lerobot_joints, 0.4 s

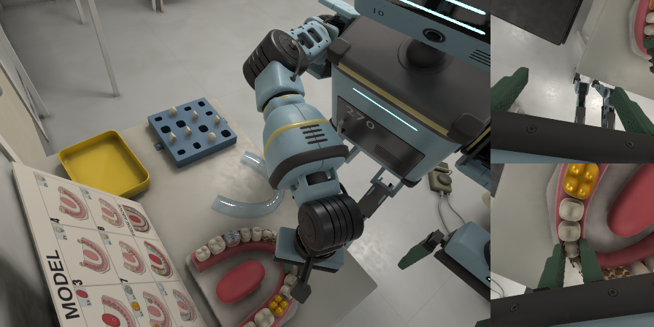R joints 137 -9 -110 62 -64 79 28, 534 96 63, -1 0 -100, 62 -79 0, 20. L joints 155 53 -100 106 -65 101 -126, 462 273 224, 0 0 -100, 0 -100 0, 110. Torso joints 356. Base. Camera 788 126 644, -48 -38 -79, -73 67 12
{"right_j1.pos": 137.3, "right_j2.pos": -9.4, "right_j3.pos": -110.2, "right_j4.pos": 62.0, "right_j5.pos": -64.0, "right_j6.pos": 78.6, "right_j7.pos": 27.6, "right_grip.pos": 18, "left_j1.pos": 155.2, "left_j2.pos": 52.5, "left_j3.pos": -100.3, "left_j4.pos": 105.6, "left_j5.pos": -65.2, "left_j6.pos": 101.0, "left_j7.pos": -126.3, "left_grip.pos": 100, "t1.pos": 356.1, "forward.pos": 0.0, "left.pos": 0.0, "turn_left.pos": 0.0}

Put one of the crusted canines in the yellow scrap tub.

{"right_j1.pos": 141.3, "right_j2.pos": -7.2, "right_j3.pos": -107.4, "right_j4.pos": 62.2, "right_j5.pos": -62.2, "right_j6.pos": 82.6, "right_j7.pos": 26.3, "right_grip.pos": 0, "left_j1.pos": 155.2, "left_j2.pos": 52.4, "left_j3.pos": -100.3, "left_j4.pos": 105.6, "left_j5.pos": -65.2, "left_j6.pos": 101.0, "left_j7.pos": -126.3, "left_grip.pos": 100, "t1.pos": 356.2, "forward.pos": -0.1, "left.pos": -0.1, "turn_left.pos": 0.0}
